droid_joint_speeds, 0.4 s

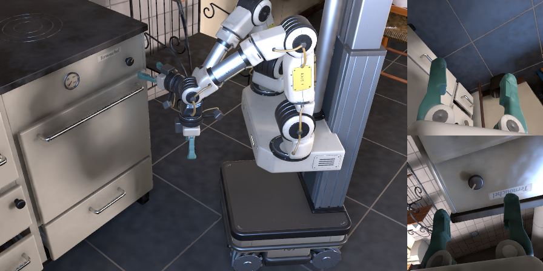R joints -45 22 -8 117 87 -83 -41, 485 -90 746, 70 -71 0, 71 70 0, 72. L joints 0 0 -3 125 0 55 -3, 370 194 648, 0 0 -100, 0 100 0, 72. Torso joints 271. Camera 448 1291 1525, -8 -79 -61, -100 9 2

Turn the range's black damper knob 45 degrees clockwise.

done
